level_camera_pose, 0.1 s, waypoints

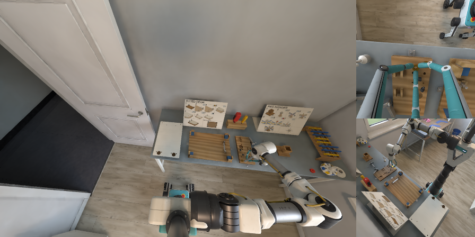R 610 1083 300, 0 100 0, -84 0 54, 15, tips 0 -13 199, 12 7 199, -12 7 199. Base. Camera 1984, -1 82 57, 100 1 0
R652771325500600500416500554015t500500500i500500500m500500500 B500500500

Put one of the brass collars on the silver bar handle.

R643766334500600500415500553000t500508497i492495497m508495497
